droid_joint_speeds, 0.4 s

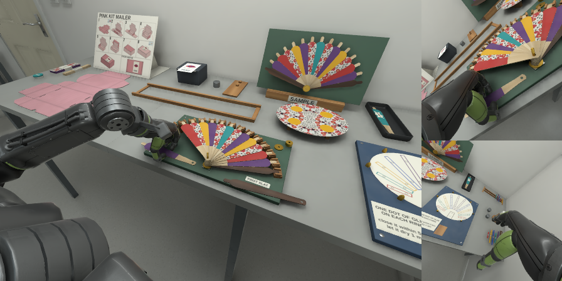R joints 143 63 -97 85 97 -98 22, 439 -385 1163, 0 0 -100, 100 0 0, 96, tips 15 -12 123, 21 106 124, 4 106 125, -13 107 122, -28 104 102. L joints 134 105 -120 137 68 -79 41, 347 382 868, 0 0 -100, -99 -11 0, 13, tips 17 -24 106, 18 -60 108, 6 -43 69, -10 -40 62, -21 -40 56. Torso joints 273. Base. Head 35 40. Camera 89 49 1252, 63 44 -64, 58 -82 0

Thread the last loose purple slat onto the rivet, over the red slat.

[0.00, 0.00, 0.00, 0.00, 0.00, 0.00, 0.00, 0.00, 0.000, 0.000, 0.000, 0.000, 0.000, 0.000, 0.000, 0.000, 0.000, 0.000, 0.000, 0.000, 0.000, 0.000, 0.000, 0.07, -0.10, 0.21, -0.05, 0.22, -0.18, 0.00, 0.89, 0.000, 0.000, 0.000, 0.000, 0.000, 0.000, 0.000, 0.000, 0.000, 0.000, 0.000, 0.000, 0.000, 0.000, 0.000, 0.000, 0.000, 0.000, 0.000, 0.00, 0.00]
